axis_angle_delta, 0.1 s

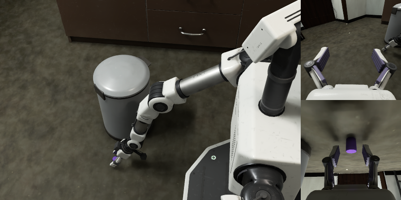R 618 -226 32, 53 -1 -85, 1 100 0, 54. L 535 273 352, 75 -65 -7, -66 -74 -15, 96. Camera 230 692 1660, 13 -61 -78, -99 -15 -5

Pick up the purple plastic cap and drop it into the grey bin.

right position: 0.7 0.1 -1.3; rotation: 0.33 -0.94 0.05 0.4
left position: 0.0 0.0 0.0; rotation: 0.22 -0.97 -0.10 0.1
